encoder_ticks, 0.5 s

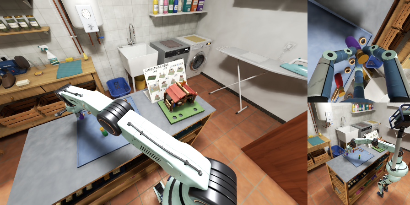R joints -31 63 34 -4 51 34, 684 419 117, 38 22 -90, 92 -8 37, 16, tips 0 -14 146, 15 9 146, -14 8 146. Torso joints 292. Base. Camera 41 171 684, 60 -33 -73, -48 -87 0
1692,2764,2430,1997,2633,2440,16,0,-14,146,15,9,146,-14,8,146,292,0,0,2048

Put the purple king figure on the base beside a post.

1705,2612,2687,1995,2529,2438,1,0,-6,142,5,4,141,-2,0,139,292,0,0,2048
